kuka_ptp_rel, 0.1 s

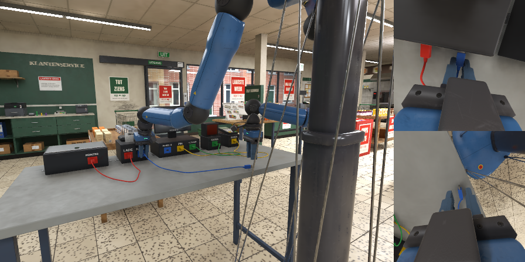R joints -49 -17 120 0 -102 155, 241 -30 59, 0 0 -100, -96 28 0, 28. L joints 20 19 74 6 -75 -20, 596 379 44, 33 1 -94, 1 -100 0, 16. Torso joints 803. Base. Camera -465 649 320, 87 -48 -15, -49 -87 -1

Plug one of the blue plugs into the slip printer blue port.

R: PTP_REL {A1 0.15, A2 0.14, A3 -0.15, A4 0.04, A5 -0.04, A6 -0.15}
L: PTP_REL {A1 -0.20, A2 0.90, A3 -1.48, A4 -0.06, A5 0.54, A6 0.14}
L: GRIP(0.0)
SET_base({forward -0.2, left 0.0, turn_left 0.05})
